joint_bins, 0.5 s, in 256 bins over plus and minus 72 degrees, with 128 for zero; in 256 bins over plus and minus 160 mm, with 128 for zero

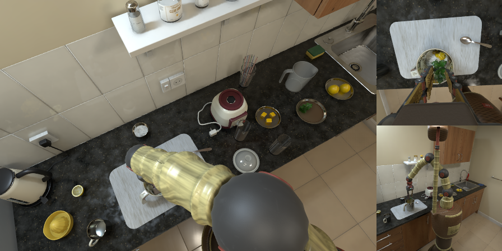R joints -42 17 21 103 0 39 29, 425 361 211, 0 -1 -100, 24 -97 1, 33. Torso joints 404. Base. Camera 226 237 1062, 42 -5 -90, -23 -97 -5

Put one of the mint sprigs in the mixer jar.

127 129 128 127 128 128 129 62 128 128 128 128
